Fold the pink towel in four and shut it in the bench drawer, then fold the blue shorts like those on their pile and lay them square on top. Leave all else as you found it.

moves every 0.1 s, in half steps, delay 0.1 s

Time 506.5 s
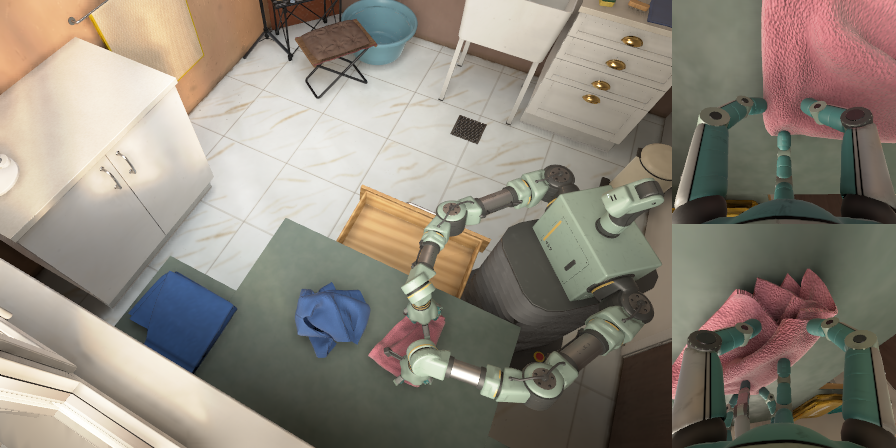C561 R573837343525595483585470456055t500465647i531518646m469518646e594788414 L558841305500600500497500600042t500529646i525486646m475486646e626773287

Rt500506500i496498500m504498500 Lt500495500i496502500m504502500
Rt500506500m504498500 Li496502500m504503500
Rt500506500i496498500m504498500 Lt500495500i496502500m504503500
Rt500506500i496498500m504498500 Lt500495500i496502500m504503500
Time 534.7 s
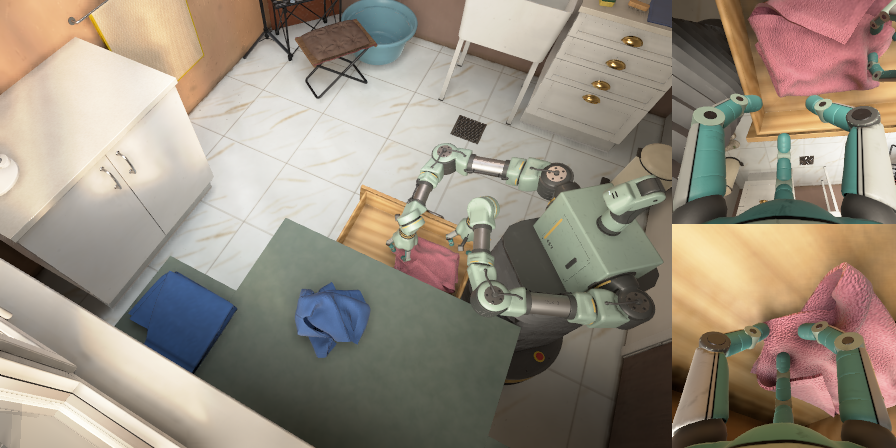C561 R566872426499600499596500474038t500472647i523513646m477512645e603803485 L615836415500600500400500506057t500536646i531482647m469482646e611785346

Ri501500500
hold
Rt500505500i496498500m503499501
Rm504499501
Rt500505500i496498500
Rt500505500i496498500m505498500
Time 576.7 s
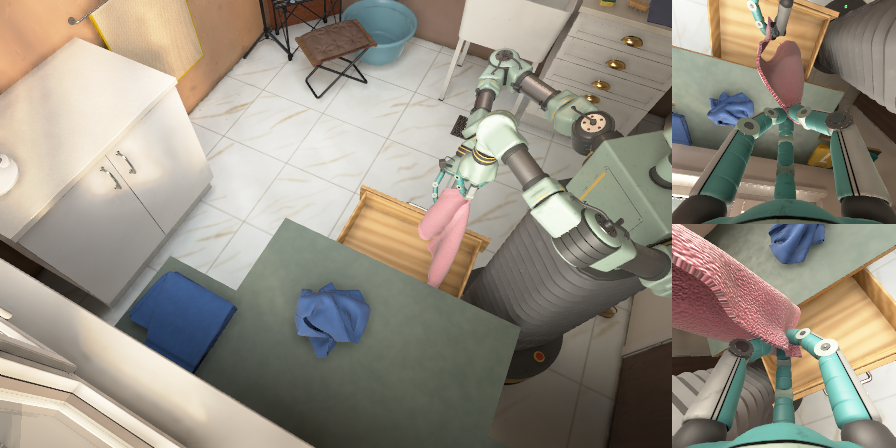C561 R584781427461572443489558581001t500492648i509505648m493504648e639733524 L587731401499600501596501529001t500515646i503498648m494500647e621679339

R486430512524496492500 L485482462
R486428510526496492500 L485482460502500502500
R490424508528494493500 L485480458502500504500
R494422504528494493500 L483480456
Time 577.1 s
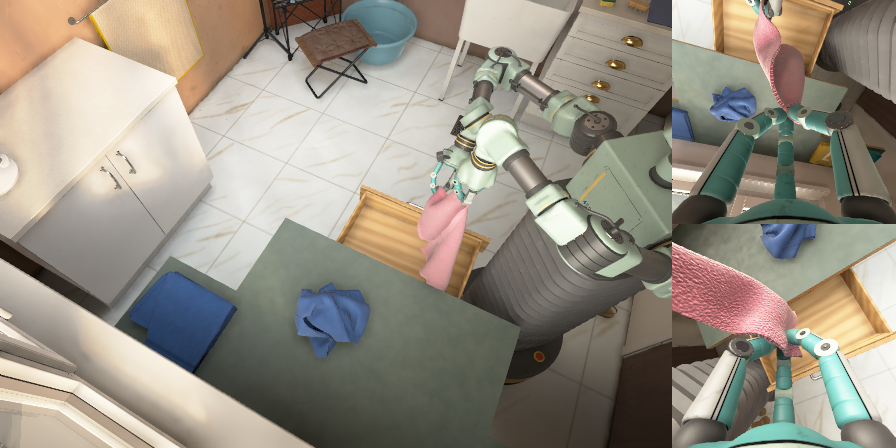C561 R581769430466582454489545588001t500492648i509505648m493504648e631728520 L583728394497600502596502529001t500515646i503498648m494500647e622678333

R498420500528494493500 L483482456502500504500
R504418498526494492500 L483482454502500504500
R508416494526492492500e447442455 L485482454
R512412490526492492500e451434457 L487482452502500504500
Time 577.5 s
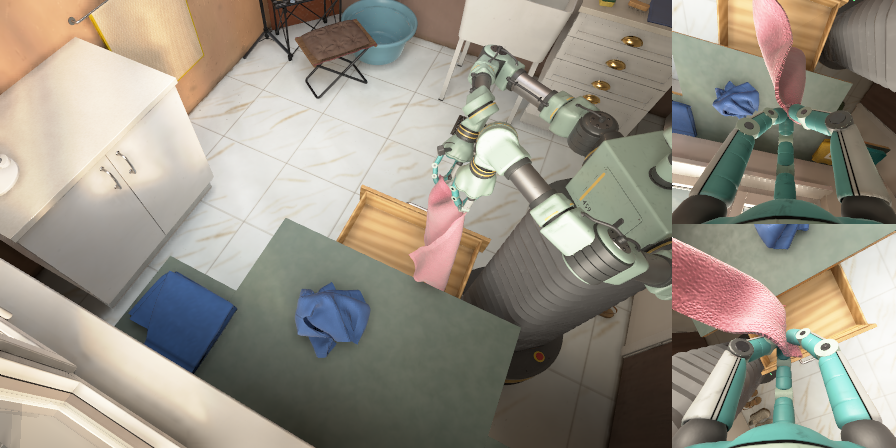C561 R581759431471588464487534593001t500492648i509505648m493504648e625723516 L580726388495600503596504529001t500515646i503498648m494500647e623677330

R518412486524492492500 L489482452502500504500
R522410482524492492500 L491484450502500504500
R526414478524492492500 L493484450502500504500
R528416477524492492500 L495484448502500504500
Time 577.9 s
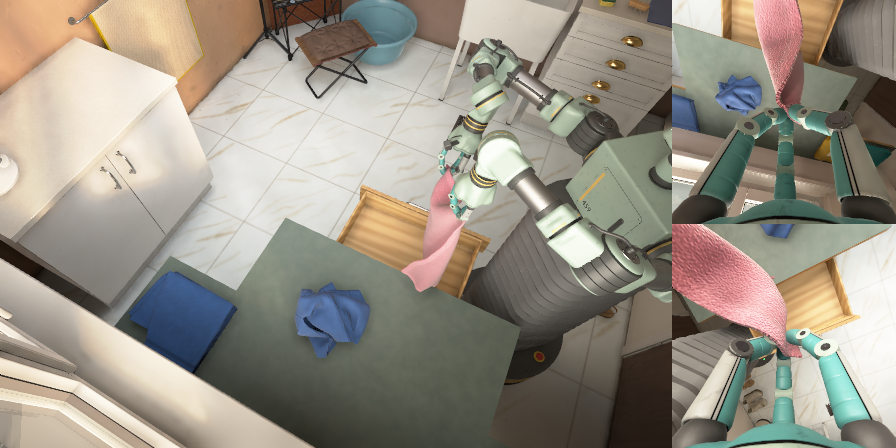C561 R583745429476594475484522596001t500492648i508506648m493504648e617712509 L578724381493600504596505529001t500515646i503498648m494500647e625676324

R530422477524492494500 L497484448502500504500
R532428475522492494500 L499486448502500504500
R533436473520492494500 L501486450502500504500
R533442471518492494500 L503486450502500504500
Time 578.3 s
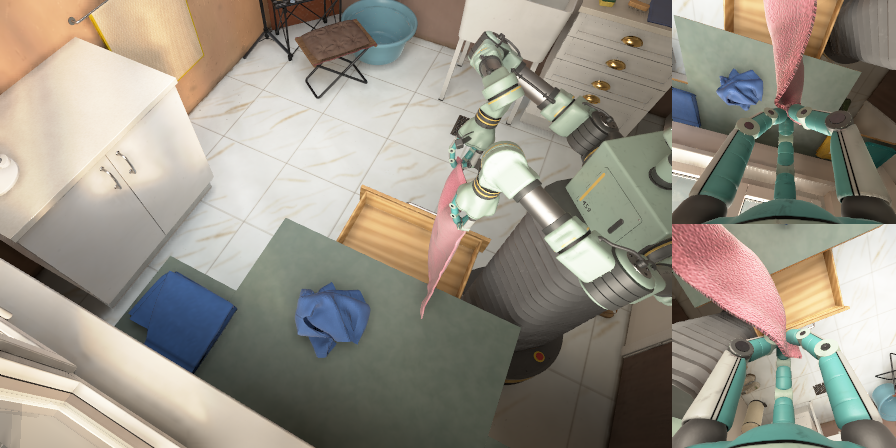C561 R588732425481597487479509597001t500493648i508506648m493503648e611697498 L577721372491599505595507529001t500515646i503498648m494499647e627675315

R533448467516494496500 L503486450502500504500
R535454461514494498500 L505488452502500504500
R537458457512494498500 L505490454502500504500
R537462455512494498500 L507490456
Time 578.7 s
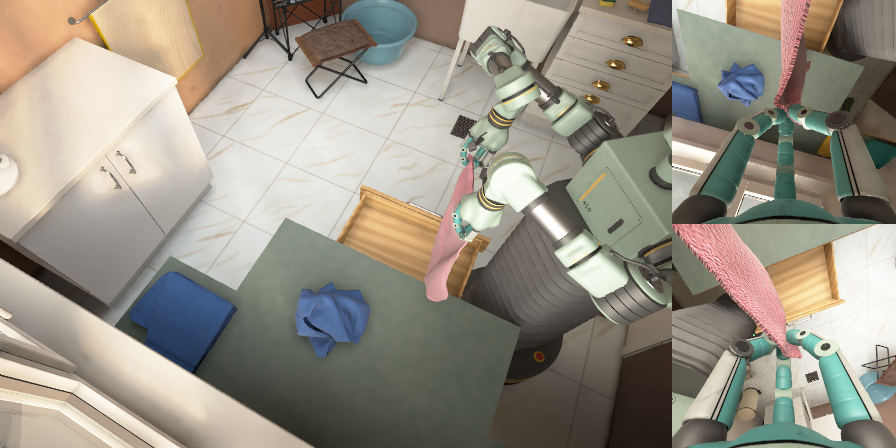C561 R593725421483598494476502597001t500493648i508506648m493503648e610690491 L576720365489599506595509529001t500515646i503498648m494499647e629675310

R535466455512494498500 L507492460
R533472455510494496500 L507492462500500502500
R531476459510496496500 L507494466500500504500
R529480463508496498500 L507494470
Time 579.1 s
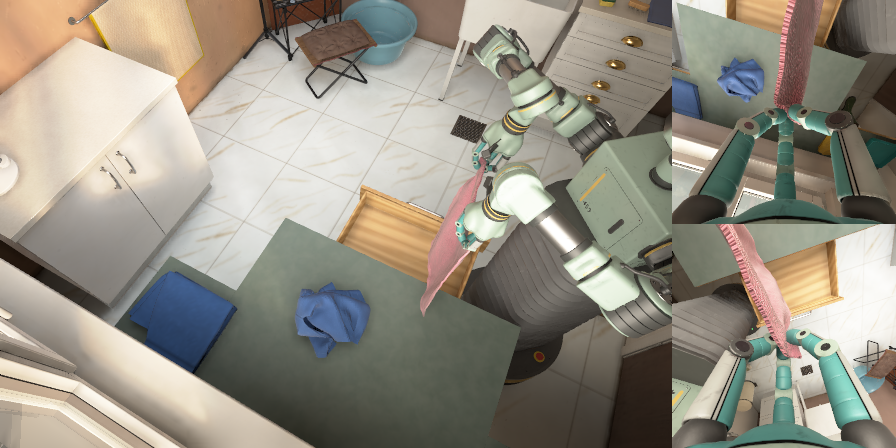C561 R598720414484599500473496596001t500493648i508506648m493503648e608683482 L577719359488599507595510529001t500515646i503498648m494499647e631674305

R522484474 L506494480
hold
L504496496
hold
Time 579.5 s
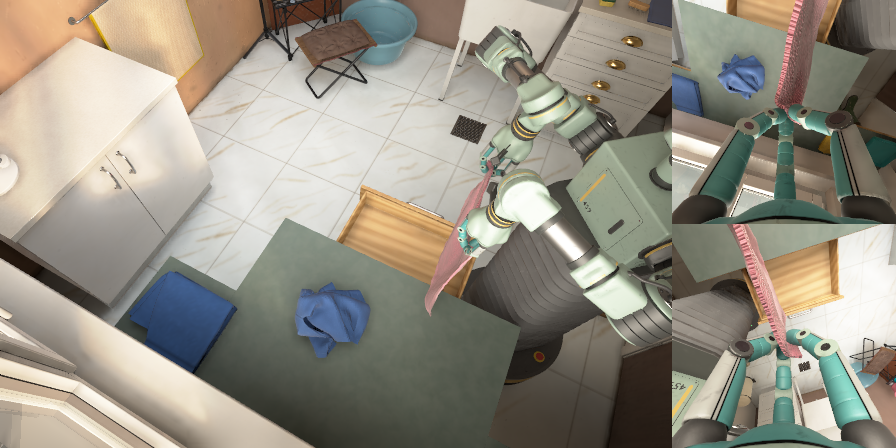C561 R601718410485599502472493596001t500493648i508506648m493503648e607679476 L577718356487599507595511529001t500515646i503498648m494499647e633674302

R502498502
hold
L504498498502500500500
L504498498
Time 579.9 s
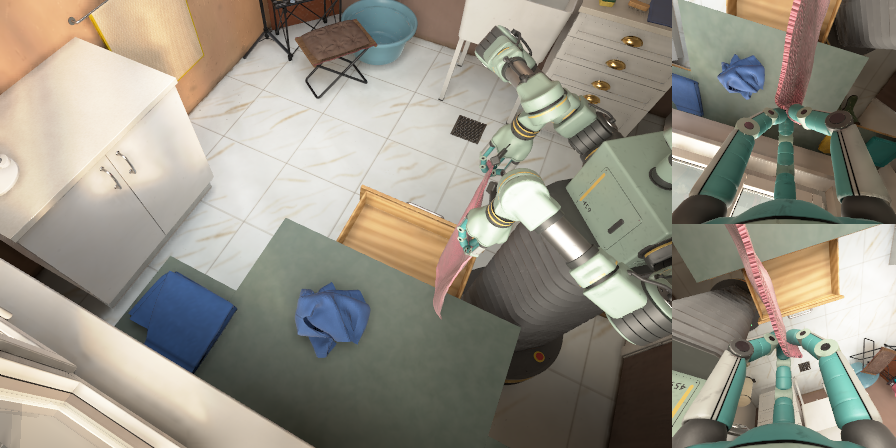C561 R601718410485599502472494596001t500493648i508506648m493503648e607679476 L577718356487599507595511529001t500515646i503498648m494499647e633674302

hold
hold
hold
hold
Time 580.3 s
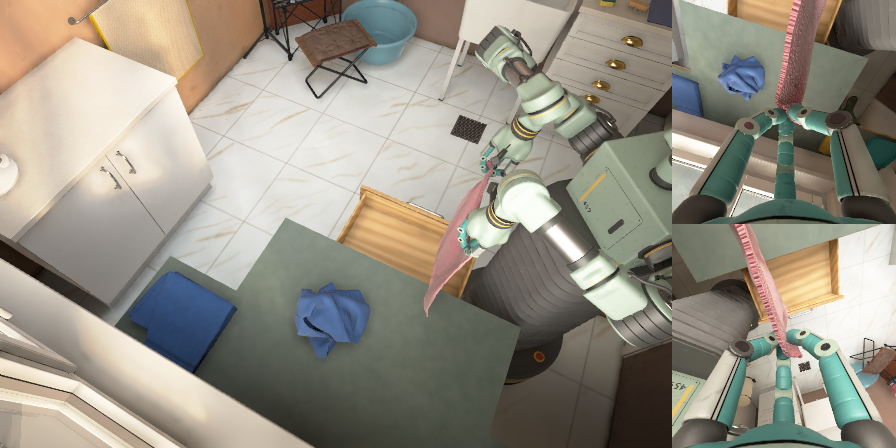C561 R601718410485599502472493596001t500493648i508506648m493503648e607679476 L577718356487599508595511529001t500515646i503498648m494499647e633675301

hold
hold
hold
hold
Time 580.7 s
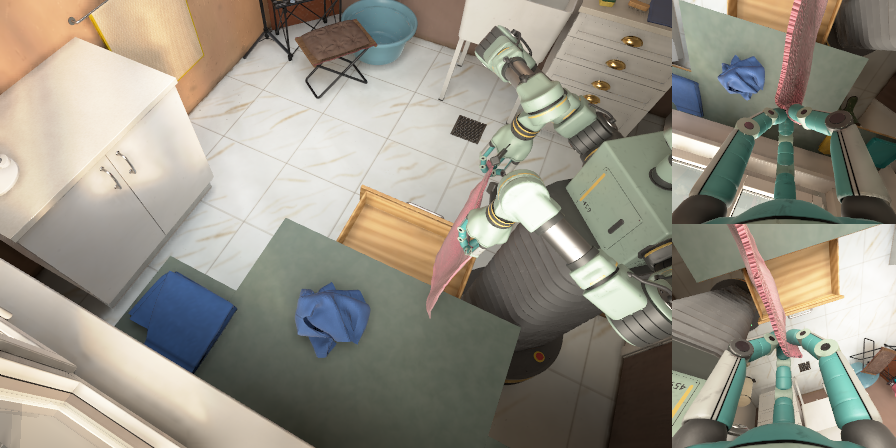C561 R601718410485599502472493596001t500493648i508506648m493503648e607679476 L577718356487599508595511529001t500515646i503498648m494499647e633675301

hold
hold
hold
hold
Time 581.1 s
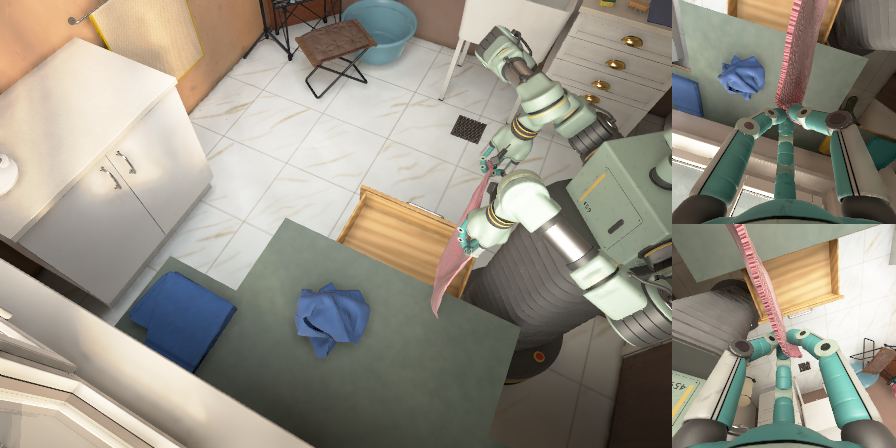C561 R601718410485599502472493596001t500493648i508506648m493503648e607679476 L577718356487599508595511529001t500515646i503498648m494499647e633675301

hold
hold
hold
hold
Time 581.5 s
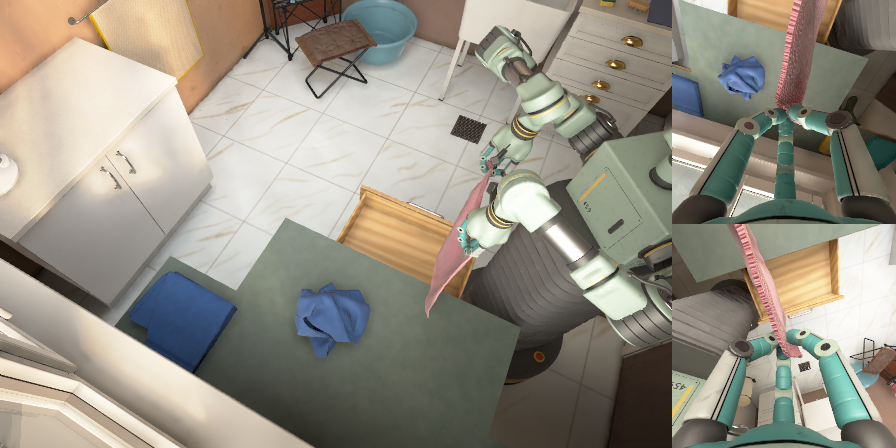C561 R601718410485599502472493596001t500493648i508506648m493503648e607679476 L577718356487599508595511529001t500515646i503498648m494499647e633675301

hold
hold
hold
hold
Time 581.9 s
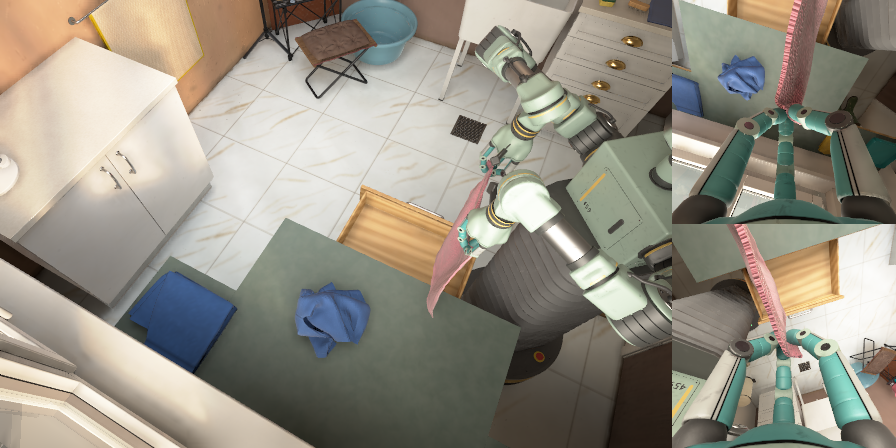C561 R601718410485599502472493596001t500493648i508506648m493503648e607679476 L577718356487599508595511529001t500515646i503498648m494499647e633675301

hold
hold
hold
hold
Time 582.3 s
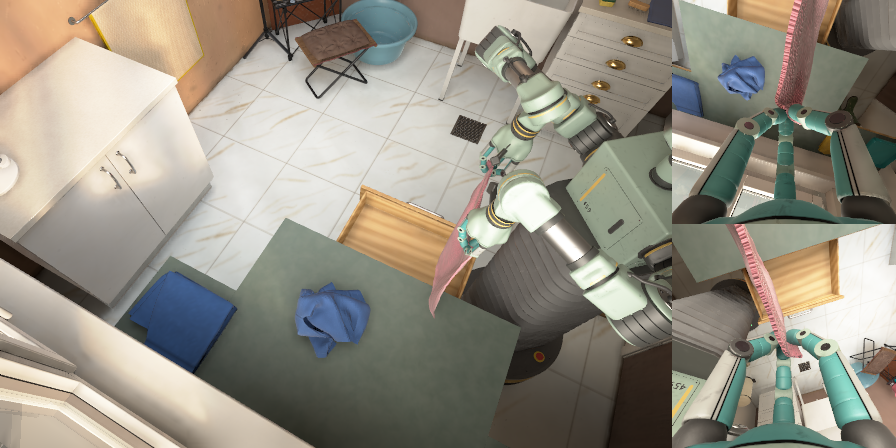C561 R601718410485599502472493596001t500493648i508506648m493503648e607679476 L577718356487599508595511529001t500515646i503498648m494499647e633675301

hold
hold
hold
hold
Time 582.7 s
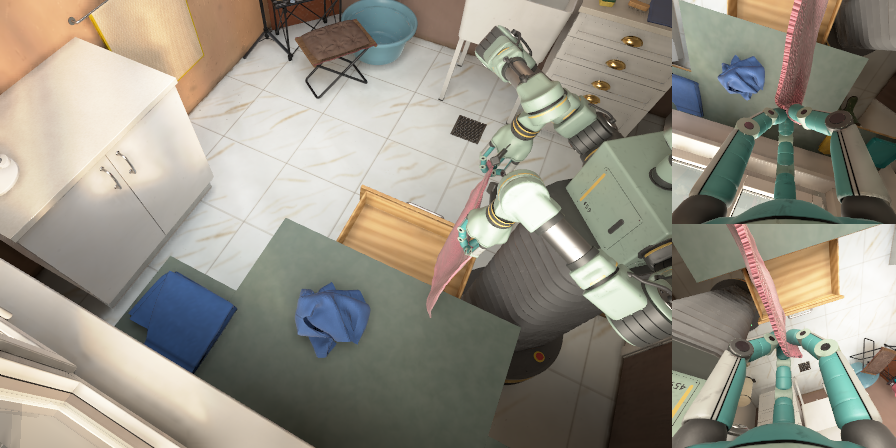C561 R601718410485599502472493596001t500493648i508506648m493503648e607679476 L577718356487599508595511529001t500515646i503498648m494499647e633675301

hold
hold
hold
hold
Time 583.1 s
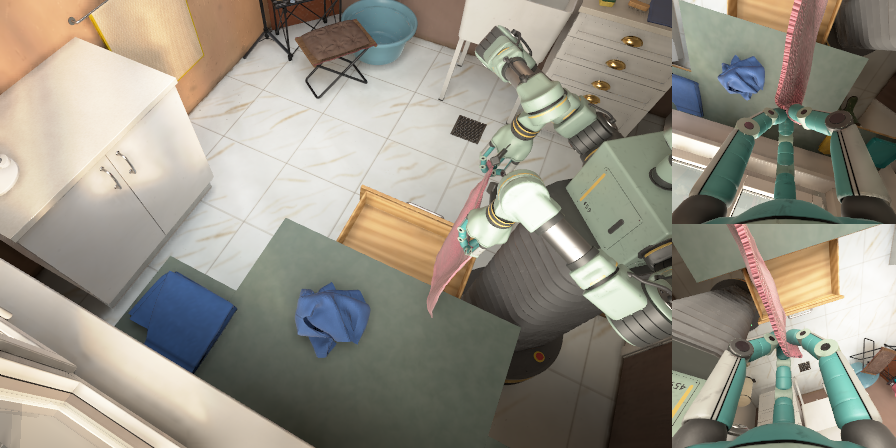C561 R601718410485599502472493596001t500493648i508506648m493503648e607679476 L577718356487599508595511529001t500515646i503498648m494499647e633675301

hold
hold
hold
hold
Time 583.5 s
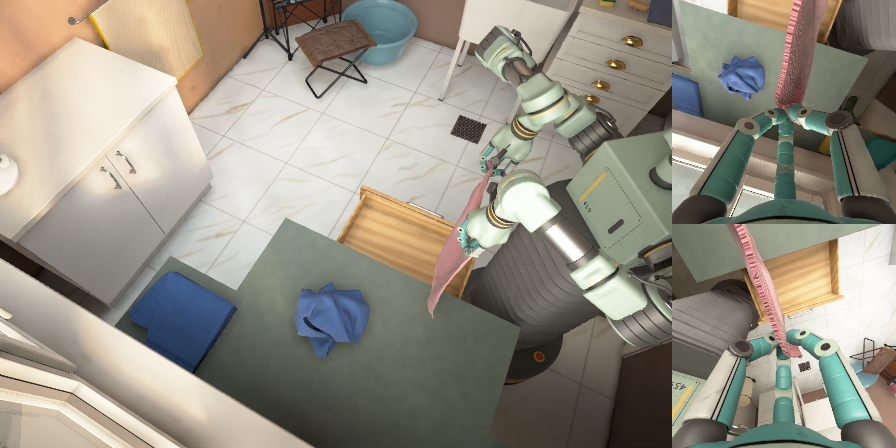C561 R601718410485599502472493596001t500493648i508506648m493503648e607679476 L577718356487599508595511529001t500515646i503498648m494499647e633675301

hold
R510498490 L508498490
R516498480 L514498480
R525500468 L523498470
R531500461502500498500 L527498462
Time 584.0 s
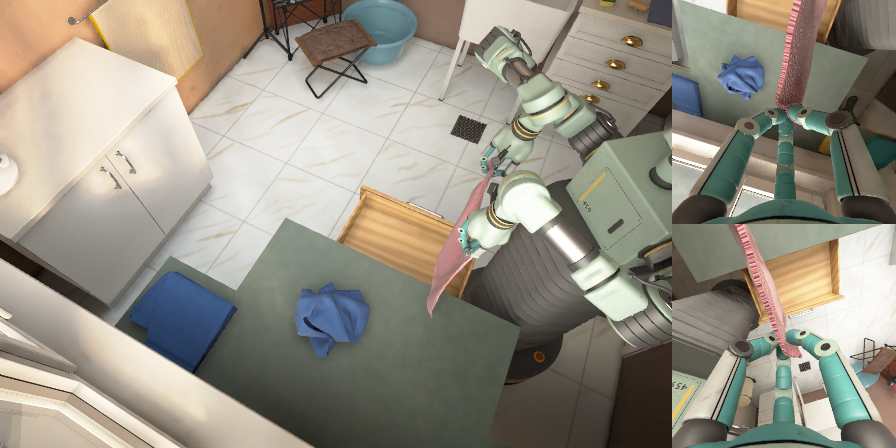C561 R602719409485599502472494596001t500493648i508506648m493503648e606678473 L578719354487599507595511529001t500515646i503498648m494499647e634675299

R535500455 L531500459
R537498453 L533500455
R539500451 L535500453
R541500449 L535500451498500500500
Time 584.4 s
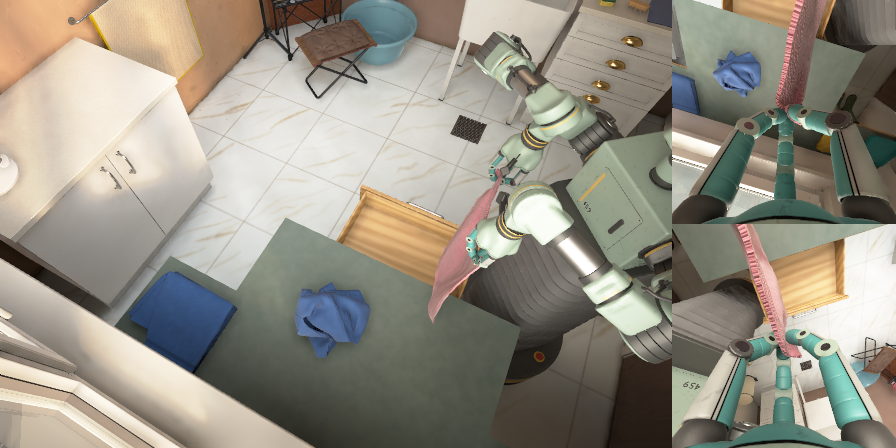C561 R606719403486599503472493596001t500493648i508506648m493503648e604677467 L582719349487599508595511529001t500515646i503498648m494499647e637675294

R543500447500500498500 L537500449
R543500445 L539500445
R545500443 L541500443
R545500441e489502424 L541500441
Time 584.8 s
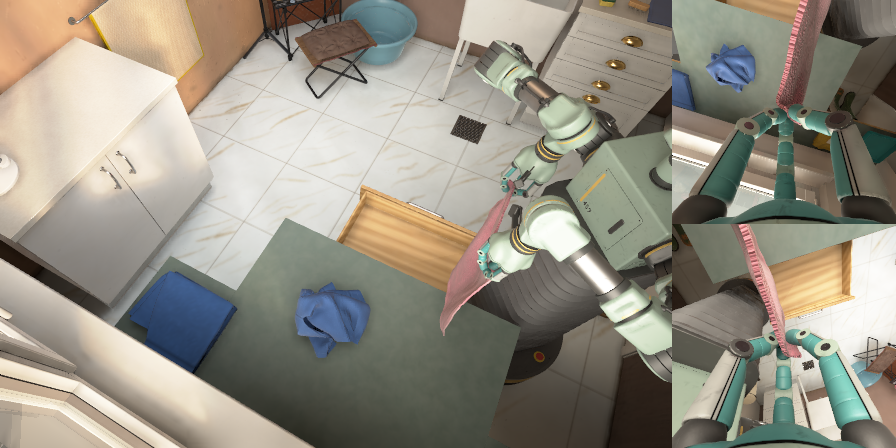C561 R612719394486599503472493596001t500493648i508506648m493503648e603676457 L587719341486599507595511529001t500515646i503498648m494499647e642675286

R547500439 L541500443
R547502439500500498500 L541500443
R547502441 L541500443
R547502441502500498500 L541500443
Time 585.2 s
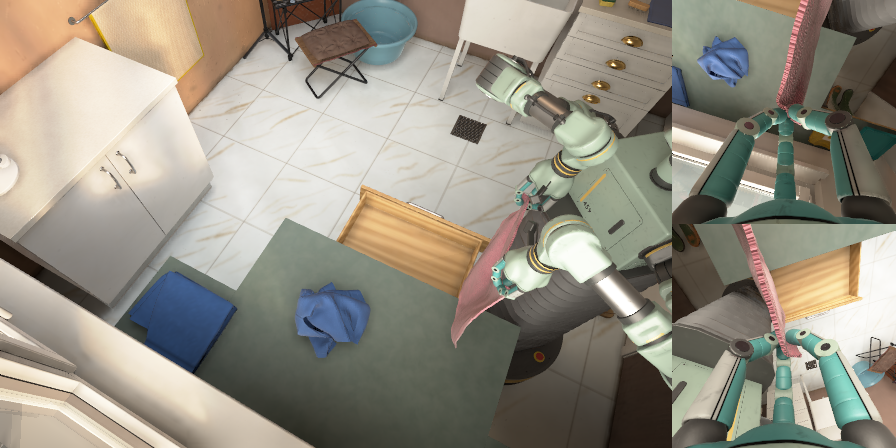C561 R620720383487599504472493596001t500493648i508506648m493503648e601676442 L594720330486599507595511529001t500515646i503498648m494499647e651677276

R547500443 L541500445
R547500445 L541500445498500500500
R545500447 L539500447
R543500449500500498500 L537500451
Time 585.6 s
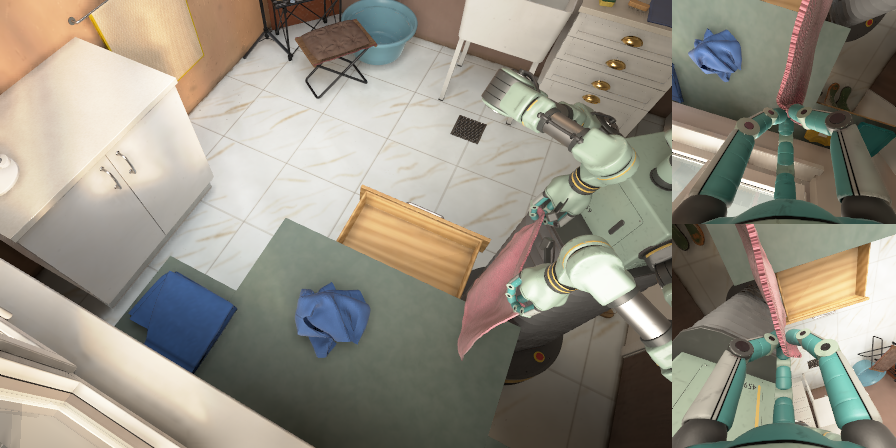C561 R626720374487599505472492596001t500493648i508506648m493503648e603675432 L599720321486599507595511529001t500515646i503498648m494499647e657679270

R539500451 L535500455
R537500455 L533500457
R535500459 L531500459
R533500461e513506448 L529498463
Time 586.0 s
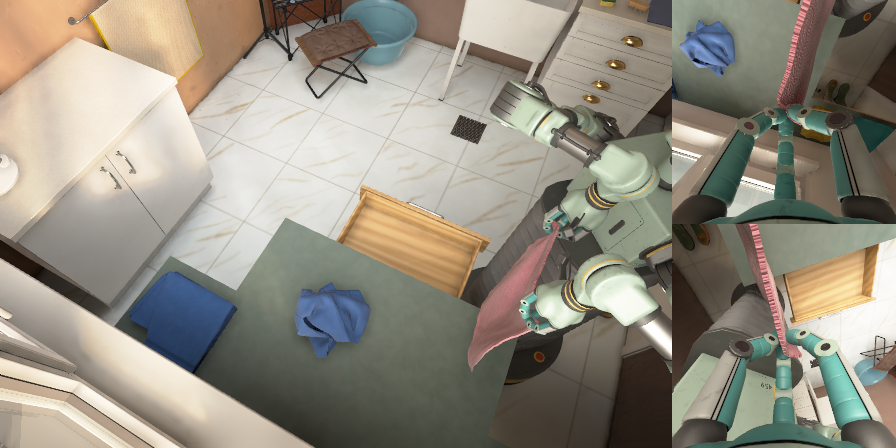C561 R633721365488599505472492596001t500493648i508506648m493503648e606674420 L606721312486599506595511529001t500515646i503498648m494499647e666681264

R531500465 L527498466
R525502472 L523498472
R510506486500500500500 L508506486
R494512502 L494512502500500502500
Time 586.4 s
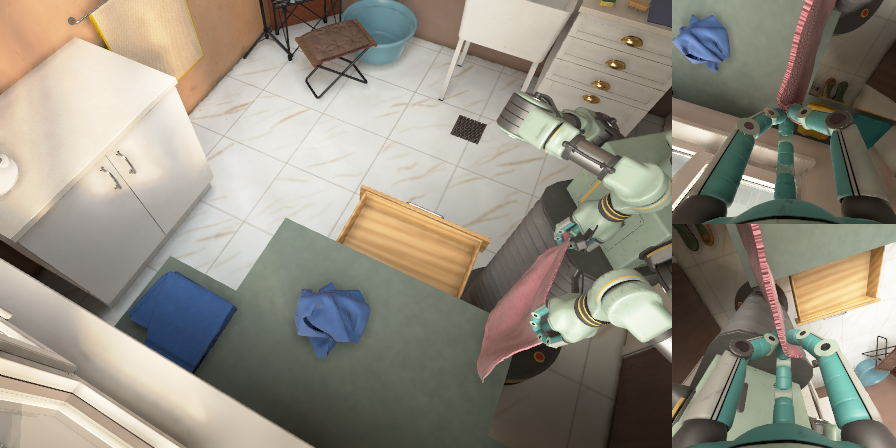C561 R637721359488599505472492596001t500493648i508506648m493503648e608675414 L609721307486599507595511529001t500515646i503498648m494499647e670682261

R480518514 L480518514
R472522519500500502500 L472520519
R468524523 L466522523500500504500
R468526523 L466526523
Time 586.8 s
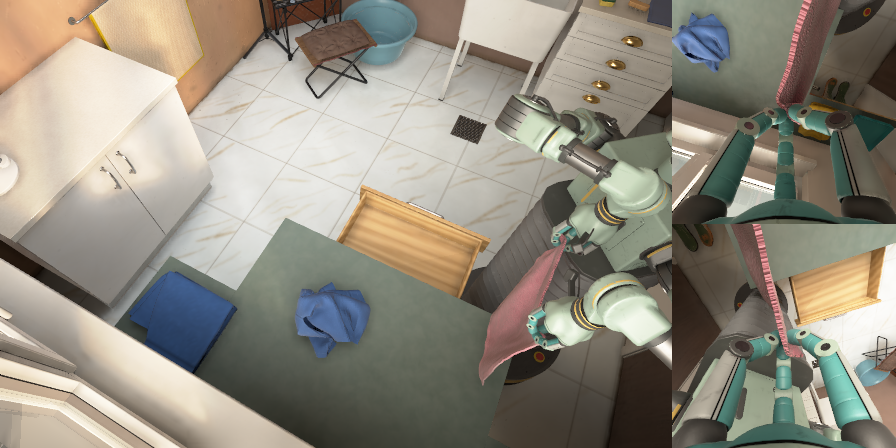C561 R634724360488599505472492596001t500493648i508506648m493503648e605677416 L606724307486599507595512529001t500515646i503498648m494499647e667684262

R464526525502500502500 L464526523502500504500
R462528525 L462528525502500504500
R457528527502500504500 L457528527
R455528529 L455528529502500504500
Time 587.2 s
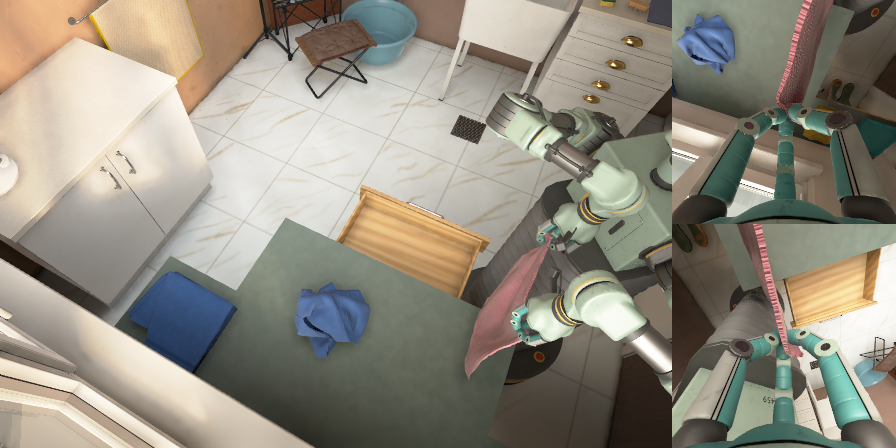C561 R628729363487599506472490595001t500493648i508506648m493503648e602680421 L600729311484598507595513529001t500515646i503498648m494499647e662686263

R451528531500500504500 L451528531502500506500
R449528533502500504500 L449528531
R447528533502500504500 L447528533502500506500
R447526533502500506500 L447526533502500506500
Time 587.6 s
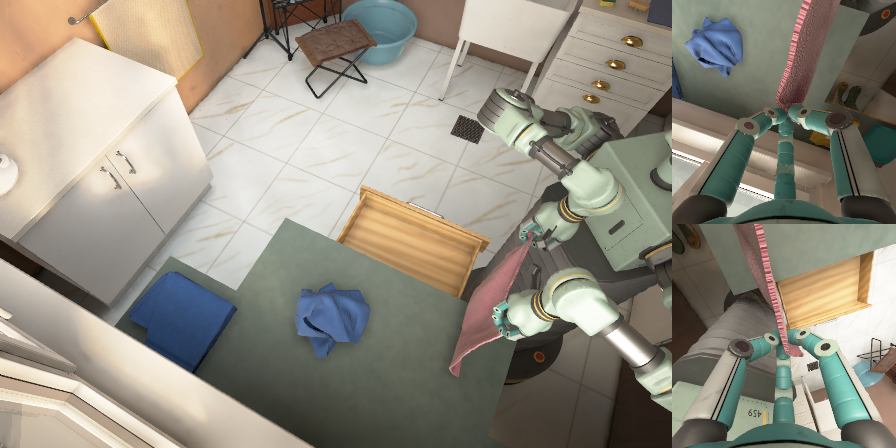C561 R620734368485599507472489595001t500493648i508506648m493503648e599683428 L591734315482598508594515529001t500515646i503498648m494499647e655688267

R445524535502500506500 L445524535502500508500
R443524537502500506500 L443522535502500508500
R441524537502500506500 L441522537504500508500
R439524537502500506500e487520544 L441524537504500508500
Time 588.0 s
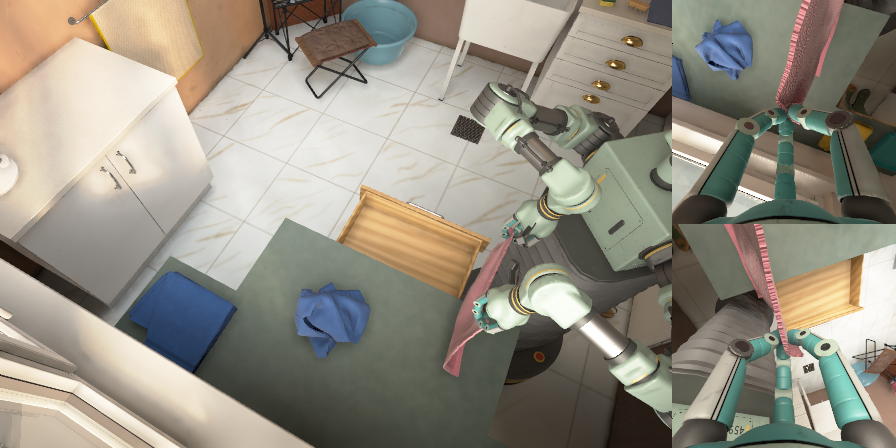C561 R610738373482598508472487595001t500493648i508506648m493503648e597685435 L582738320478597509594518530001t500515646i503498648m494499647e648691271

R441524537502500506500e487522542 L439524537504500508500
R441524535502500506500 L441524537502500508500
R443524535502500506500 L441524535502500508500
R443522535502500506500 L443524535502500508500
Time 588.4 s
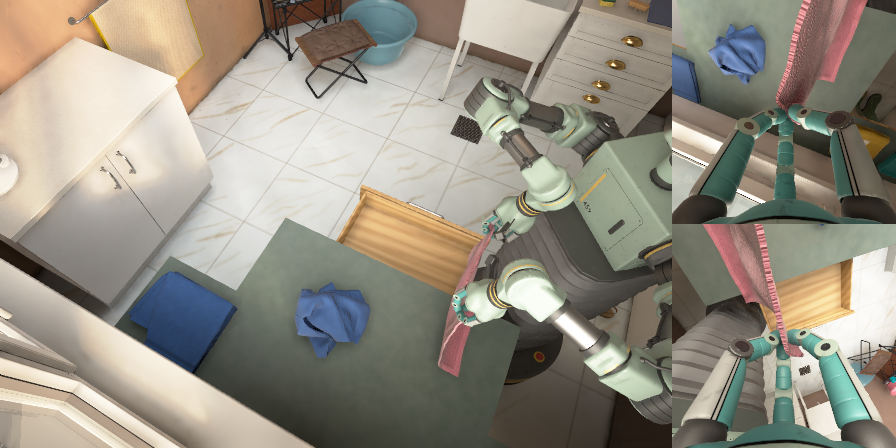C561 R602742378480598509473486595001t500493648i508506648m493503648e596687440 L573742325475596511593521530001t500515646i503498648m494499647e642693274

R445522535502500506500 L445522533504500508500
R445522535502500506500 L447522533504500508500
R447522533504500506500 L447522533504500508500
R447522531504500506500 L449522531504500508500
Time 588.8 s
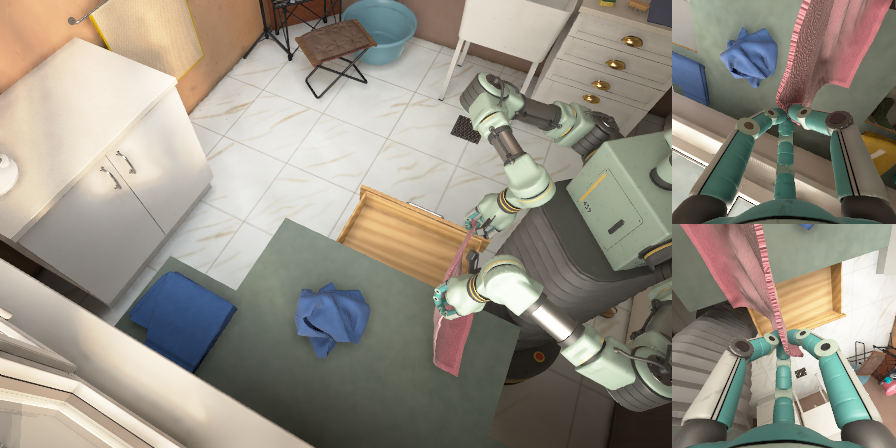C561 R592746383477597510473484595001t500493648i508506648m493503648e595689446 L564746330471595513592524530001t500515646i503498648m494499647e636696279

R449520529504500506500 L449520531502500508500
R451520529502500506500 L453518529502500508500
R455518527502500506500 L455518527502500508500
R459518527502500506500 L459518527
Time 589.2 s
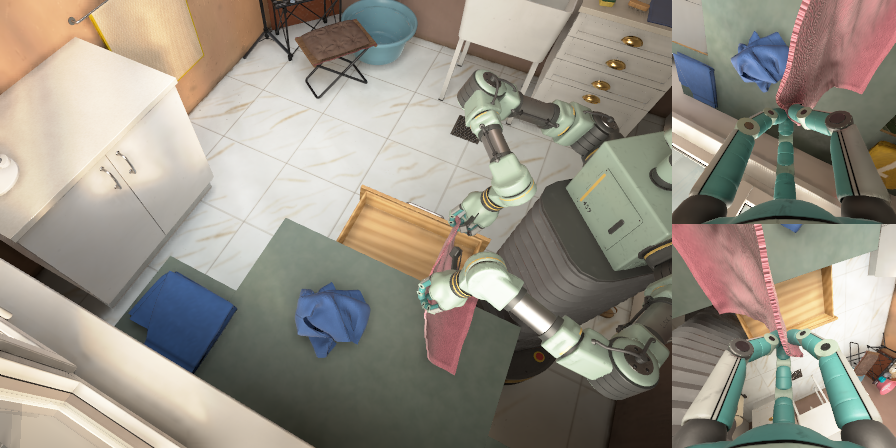C561 R582750388474596512474481595001t500493648i508506648m493503648e595691452 L554750336467593514591527531001t500515646i503498648m494499647e630700286

R462516525502500506500 L462516523502500506500
R464514521 L466514521502500506500
R468512519500500504500 L468512519502500506500
R472510517500500504500 L474510518502500506500
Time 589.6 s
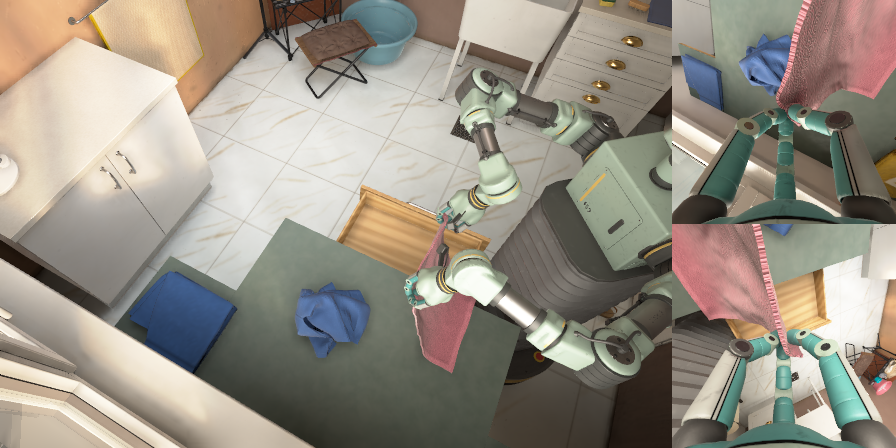C561 R576753392471595513474479594001t500493648i508506648m493503648e594693454 L548753339465592515590529531001t500515646i503498648m493499647e627703289

L482506512
R492502508
hold
hold
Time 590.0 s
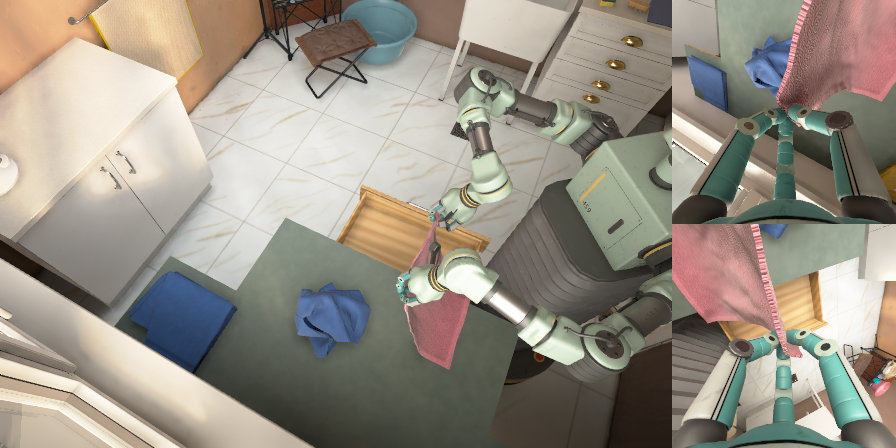C561 R572755394470594513474479594001t500493648i508506648m493503648e594694456 L544755341463591516590531531001t500515646i503498648m493499647e625704292

hold
hold
hold
L502498502
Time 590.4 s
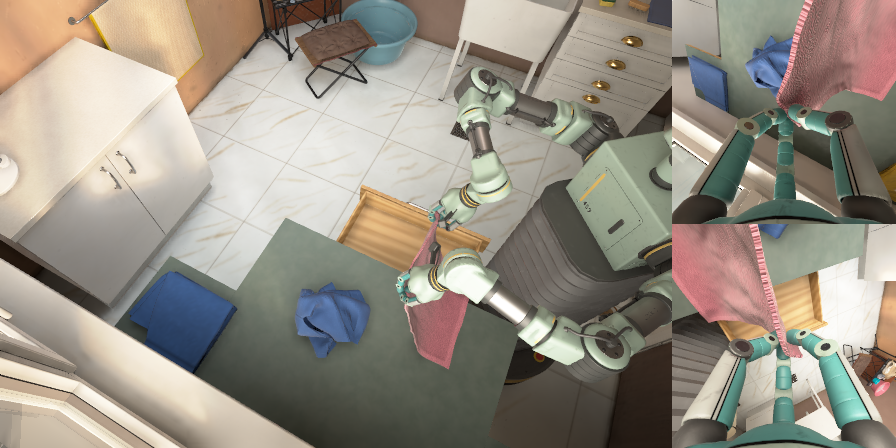C561 R572755394470594513474479594001t500493648i508506648m493503648e594694456 L544755341462591516590531532001t500515646i503498648m493499647e625704292

hold
hold
L504496502
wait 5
R496506504 L498506502
R486514506 L494514502
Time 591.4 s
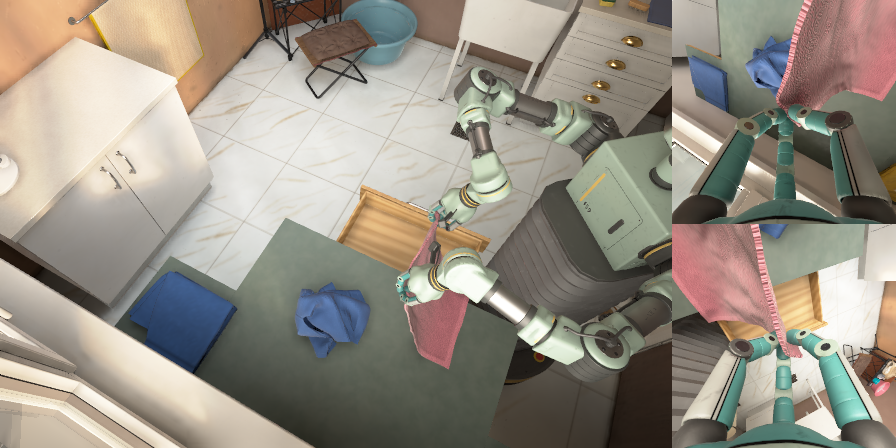C561 R572755394470594513474479594001t500493648i508506648m493503648e594694456 L544755342462591516590531532001t500515646i503498648m493499647e624704292

R476524510 L488524502
R470526511 L486528502
R470526511 L484528504
R474524512 L488524504
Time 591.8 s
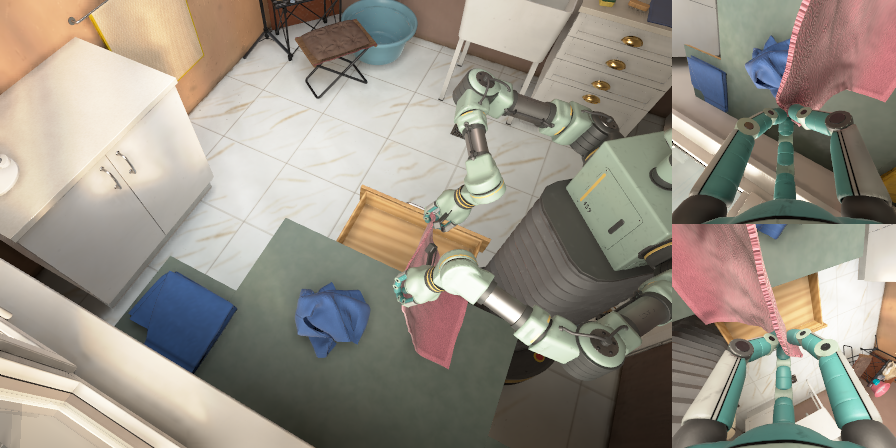C561 R569758395470594513474479594001t500493648i508506648m493503648e594696457 L542758342462591516590531531001t500515646i503498648m493499647e623706293

R484516508 L492514504
hold
hold
R502498500
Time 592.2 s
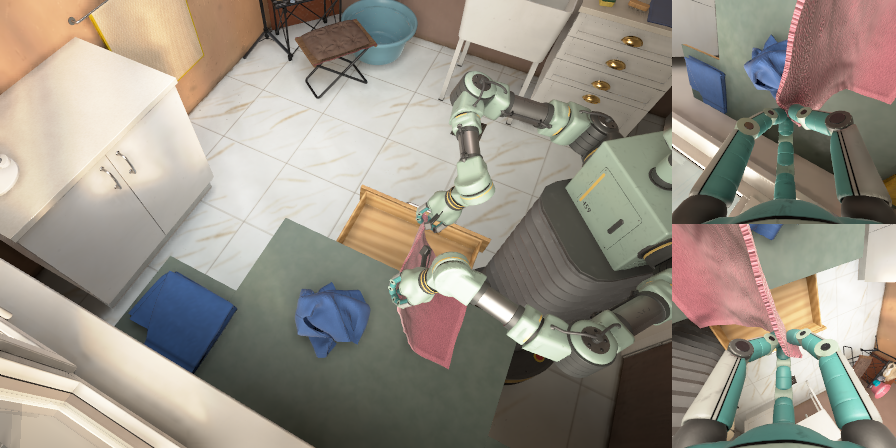C561 R565761396470594513474479594001t500493648i508506648m493503648e593699458 L540761342462591516590531531001t500515646i503498648m493499647e622709295

hold
hold
L504498500
hold
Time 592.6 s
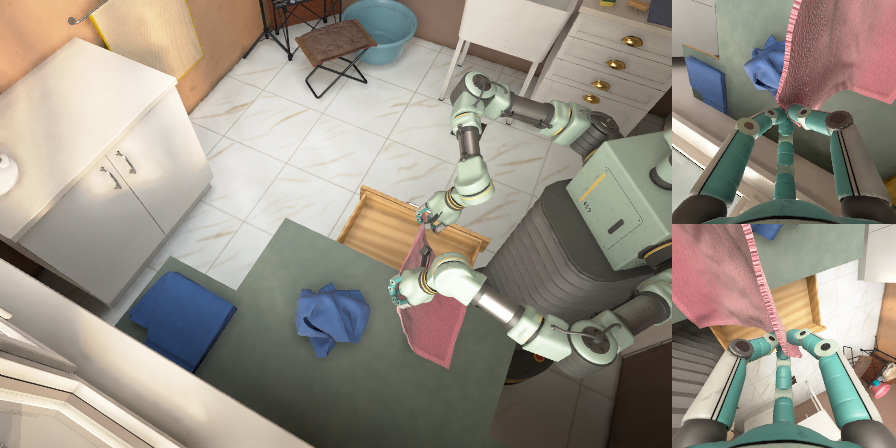C561 R565762396470594513474479594001t500493648i508506648m493503648e593699458 L540761342462591516590531532001t500515646i503498648m493499647e622709295

R504504500e498518496 L504506500e496520504
R504518500e498530496 L504518500e496534506
R504536500e498548496 L504536500e496550506
R502552500e498560496 L502552500e496562506
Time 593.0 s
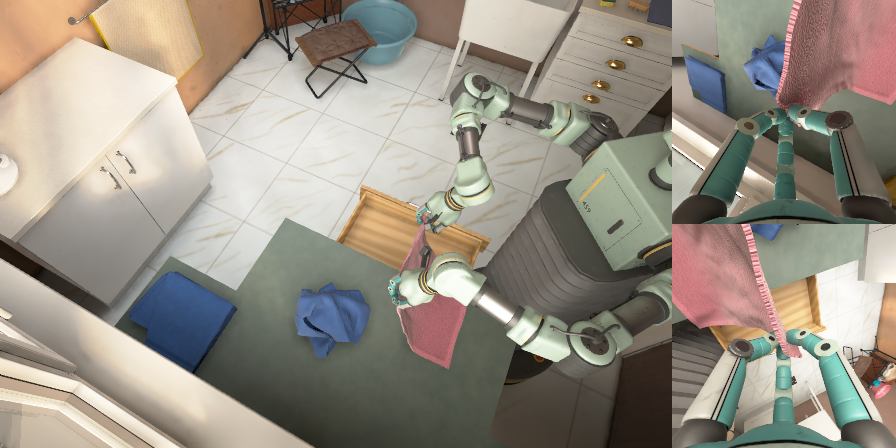C561 R565763396470594513474479594001t500493648i508506648m493503648e593702458 L540763342462591516590531532001t500515646i503498648m493499647e622712295

R502566500e496568496 L502564500e496570506
R502566500e496568496 L502566500e496570506
R504560502e498562496 L504558500e496562506
R504554502e498560496 L504556500e496560506
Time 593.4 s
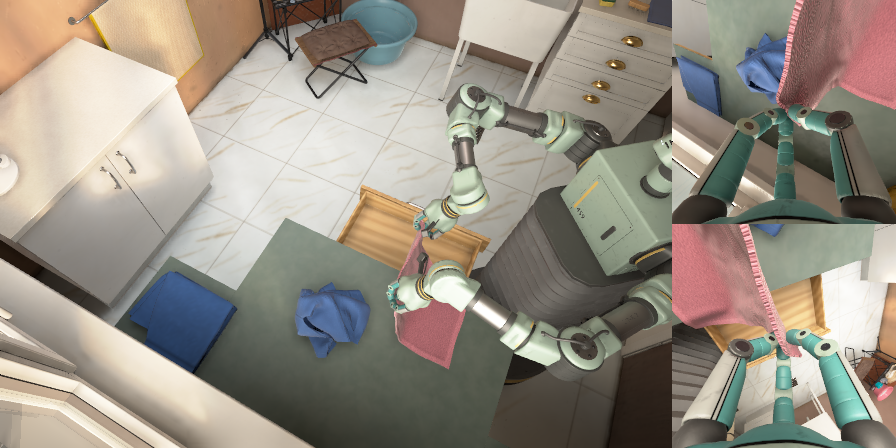C561 R565773396470594513474479594001t500493648i508506648m493503648e593710458 L540773342462591516590531531001t500515646i503498648m493499647e622720294

R504550502e498558496 L504550500e496558506
R502546500e498554496 L504546500e496554506
R502546500e498552496 L502544500e496552506
R502542500e498550496 L502544500e496550506
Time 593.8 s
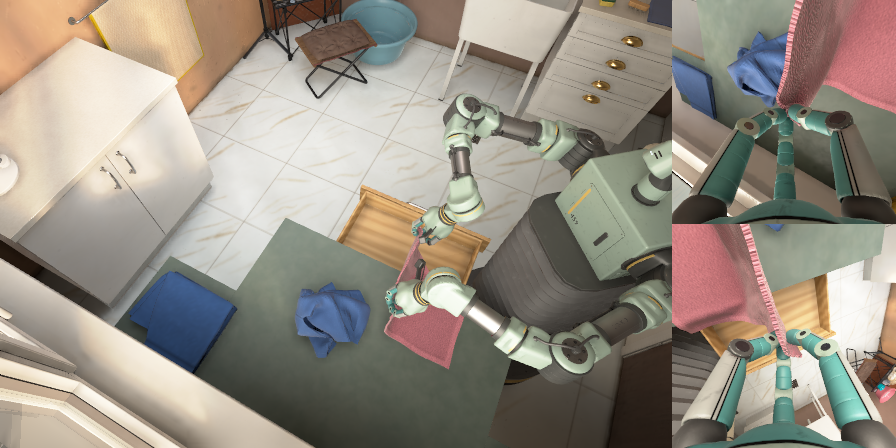C561 R565782396470594513474479594001t500493648i508506648m493503648e593719458 L540782342462591516590532531001t500515646i503498648m493499647e622729294

R504540500e500546496 L504540500e496548506
R504542500e500550496 L504542502e496550506
R504546500e500552496 L504546502e496554506
R502544500e500552496 L504544500e496552508
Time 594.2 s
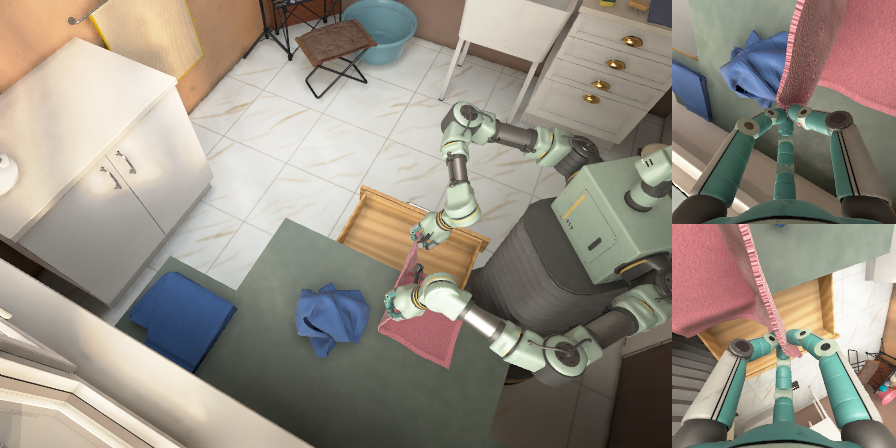C561 R565789396470594513475479594001t500493648i508506648m493503648e593726458 L540789342462591516590531531001t500515646i503498648m493499647e622736294

R502534500e500544496 L502534500e496546508
Re500532496
hold
hold
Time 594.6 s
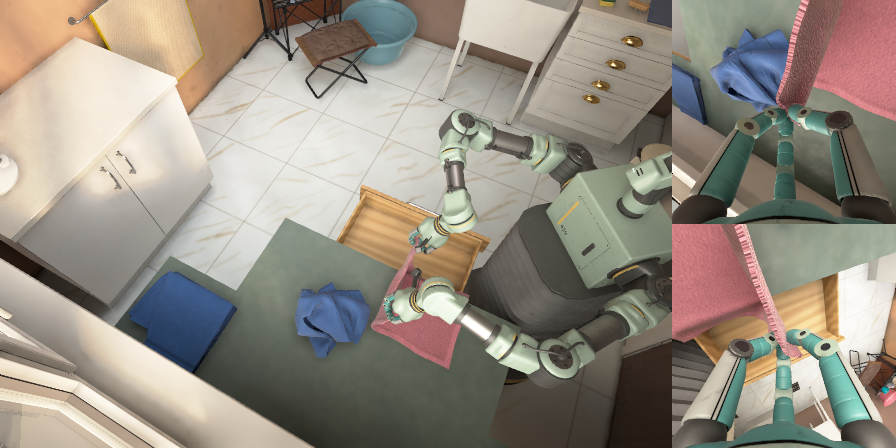C561 R565795396470594513474479594001t500493648i508506648m493503648e593734458 L540796342462591516590531531001t500515646i503498648m493499647e622744295

hold
hold
hold
hold
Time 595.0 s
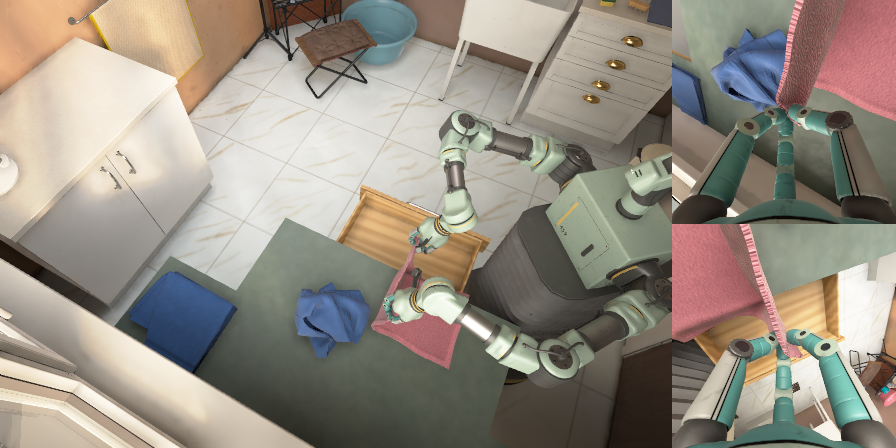C561 R565795396470594513475479594001t500493648i508506648m493503648e593734458 L540795342462591516590532531001t500515646i503498648m493499647e622744295

hold
hold
hold
hold
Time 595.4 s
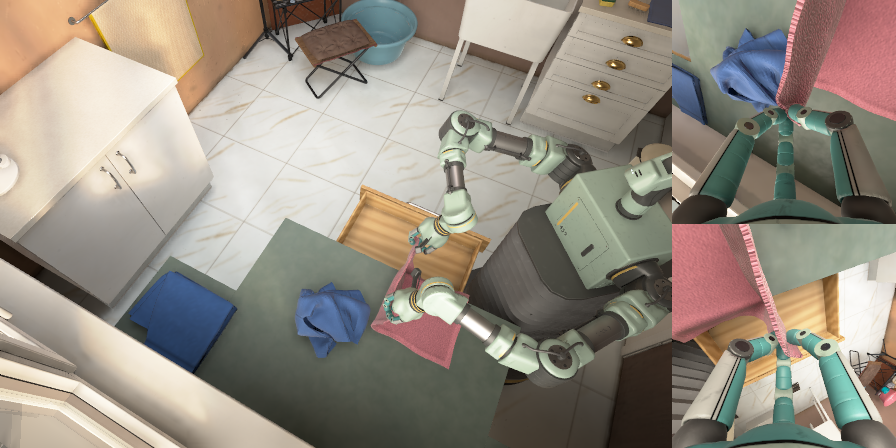C561 R565796396470594513474479594001t500493648i508506648m493503648e593734458 L540795342462591516590531531001t500515646i503498648m493499647e622744295

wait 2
R494500506502500502500 L494500504502500502500
R484502510502500504500 L486502510502500504500
R472504515502500506500 L474506516504500508500
R464506519502500508500 L466508517504502510500
R460508521504500508500 L462510521504502510500
